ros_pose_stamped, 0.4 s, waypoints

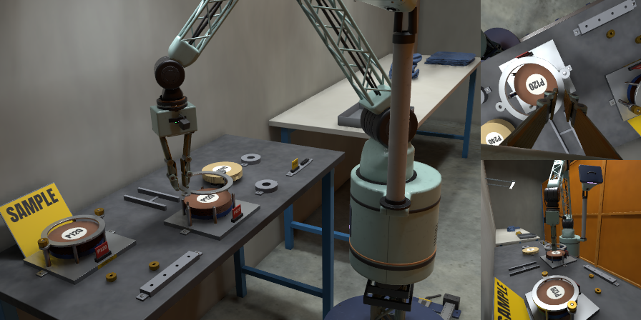R 606 368 989, 1 1 -100, 71 70 1, 18. Base. Camera -128 1652 1619, 35 -86 -36, -93 -36 -6
pose: {position: {x: 0.6059, y: 0.3684, z: 0.9891}, orientation: {x: 0.385, y: 0.923, z: 0.005, w: 0.004}}
gripper: {position: 0.0178}
base: {forward: 0.0000, left: 0.0000, turn_left: 0.000}

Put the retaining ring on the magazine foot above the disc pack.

pose: {position: {x: 0.6005, y: 0.3690, z: 0.9748}, orientation: {x: 0.402, y: 0.916, z: 0.001, w: 0.000}}
gripper: {position: 0.0000}
base: {forward: -0.0001, left: 0.0000, turn_left: 0.000}
